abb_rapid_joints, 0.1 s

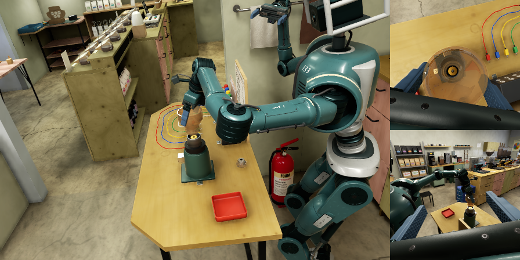R joints 50 43 24 118 -53 90 -16, 306 -244 521, 19 98 -7, 96 -18 21, 110. L joints 100 46 -85 105 -98 87 54, 517 183 272, 37 -3 -93, -9 -100 0, 93. Torso joints 411. Base. Camera 87 1086 798, 36 -78 -51, -93 -35 -12
T_ROB_R: MoveAbsJ [49.6,43.2,24.5,117.5,-53.1,90.4,-15.7], vmax, fine, tool0;
T_ROB_R: g_MoveTo 110.0;
T_ROB_L: MoveAbsJ [100.3,45.7,-84.9,104.6,-97.5,87.3,54.0], vmax, fine, tool0;
T_ROB_L: g_MoveTo 93.1;
Set_torso [410.7];
Set_base [0.0,0.0,0.0];

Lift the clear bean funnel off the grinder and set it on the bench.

T_ROB_R: MoveAbsJ [49.7,43.2,24.3,117.6,-53.2,90.4,-15.7], vmax, fine, tool0;
T_ROB_L: MoveAbsJ [101.6,46.2,-83.9,101.0,-96.3,88.8,50.8], vmax, fine, tool0;
T_ROB_L: g_MoveTo 89.0;
Set_base [-0.2,-0.1,0.0];
